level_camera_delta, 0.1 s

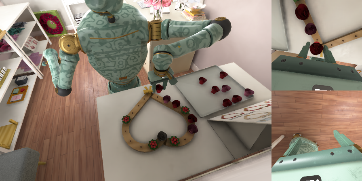R -657 700 808, -10 98 16, -50 -19 85, 110. L 91 519 437, 1 100 2, -96 1 -27, 46. Base. Camera 1398, -5 77 64, 100 6 0

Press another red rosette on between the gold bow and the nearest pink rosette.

R500500500 L498509498499500501488 B500500500
